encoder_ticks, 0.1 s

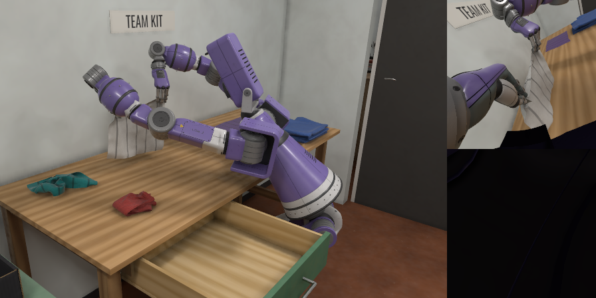R joints 162 28 -110 53 142 -109 -90, 549 -192 1075, 11 -19 -97, -50 84 -22, 0, tips 12 41 125, 21 45 124, 3 50 127, -13 48 122. L joints 135 11 -40 32 95 -97 -54, 652 49 1074, 3 -25 -97, -10 96 -25, 0, tips 14 -40 125, 21 -53 127, 3 -52 126, -13 -47 122. Torso joints 264. Base. Camera -69 1446 1491, 19 -92 -35, -98 -21 3
3894,2372,791,2655,3661,811,1029,0,12,41,125,21,45,124,3,50,127,-13,48,122,3582,2170,1592,2413,3130,943,1435,0,14,-40,125,21,-53,127,3,-52,126,-13,-47,122,264,0,0,2048

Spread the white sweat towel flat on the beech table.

3889,2425,828,2817,3573,885,1118,0,20,76,106,18,28,114,5,37,120,-13,47,122,3511,2214,1598,2541,3138,952,1471,0,19,-76,106,19,-30,115,5,-41,120,-13,-47,122,264,0,0,2048
